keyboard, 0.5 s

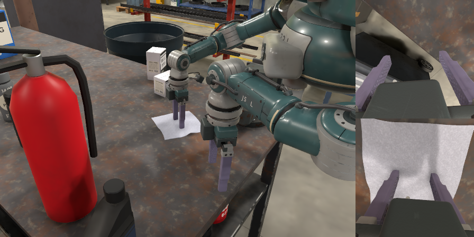R 6 546 868, 0 100 0, -36 0 93, 51. L 91 429 471, 0 100 0, -13 0 99, 80. Camera 1440, 0 53 85, 100 -1 0

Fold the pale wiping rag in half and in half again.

R> f1 x19
